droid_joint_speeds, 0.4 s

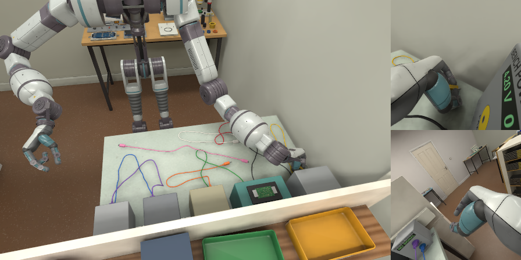R joints -5 60 -7 123 -14 -38 147, 607 -395 161, 74 51 -44, 57 -82 1, 12, tips 22 35 153, 23 80 155, 8 55 93. L joints 48 14 17 56 -46 -81 128, 744 692 -1, 40 41 -82, 71 -70 0, 2, tips 25 -40 132, 27 -71 134, 8 -54 91. Torso joints 536. Base. Camera 1180 28 943, -63 17 -76, 21 98 4

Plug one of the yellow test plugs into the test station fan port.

[0.00, 0.00, 0.00, 0.00, 0.00, 0.00, 0.00, 0.90, 0.000, 0.000, 0.000, 0.000, 0.000, 0.000, 0.000, 0.000, 0.000, 0.00, 0.00, 0.00, 0.00, 0.00, 0.00, 0.00, 1.00, 0.000, -0.006, -0.002, 0.001, 0.005, -0.001, 0.000, -0.001, -0.008, 0.000, 0.000, 0.000, 0.000]
